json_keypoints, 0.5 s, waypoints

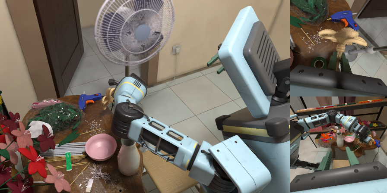R 496 -28 380, -11 91 -39, 98 16 10, 45. L 746 312 103, 44 24 -86, 55 -83 5, 13. Camera -133 671 1011, 64 -38 -67, -48 -88 4
{"right": {"points": [509.8, -137.5, 427.1, 464.5, -33.0, 377.1, 528.2, -22.4, 383.7]}, "left": {"points": [692.8, 282.7, 206.2, 755.2, 298.1, 103.6, 737.1, 325.3, 101.8]}}

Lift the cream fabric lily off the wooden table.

{"right": {"points": [502.6, -99.9, 415.4, 459.0, -14.2, 336.5, 507.7, 15.0, 368.1]}, "left": {"points": [642.9, 229.8, 266.9, 687.3, 189.2, 162.1, 674.5, 212.5, 151.5]}}
